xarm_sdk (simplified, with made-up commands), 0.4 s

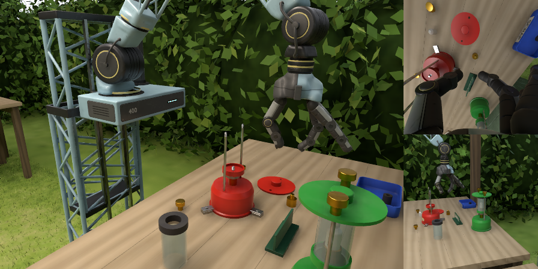R 683 12 186, -1 0 -100, 96 29 -1, 34, tips 0 -30 176, 30 125 157, 0 27 178, -30 124 157. Camera 876 -686 426, -53 79 -31, 83 56 0
arm.set_servo_cartesian([682.8, 12.4, 186.2, -179.2, -0.2, 106.6])
arm.set_gripper_position(187)
arm.move_thumb(0.0, -29.6, 175.5)
arm.move_index(30.3, 124.5, 156.9)
arm.move_middle(0.0, 27.2, 178.2)
arm.move_ring(-30.3, 124.1, 157.3)

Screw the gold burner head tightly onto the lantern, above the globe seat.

arm.set_servo_cartesian([696.5, 22.5, 88.1, -179.8, -0.2, 106.6])
arm.set_gripper_position(192)
arm.move_thumb(0.0, -30.1, 175.7)
arm.move_index(30.3, 124.3, 157.2)
arm.move_middle(0.0, 27.4, 178.0)
arm.move_ring(-30.3, 124.6, 157.4)
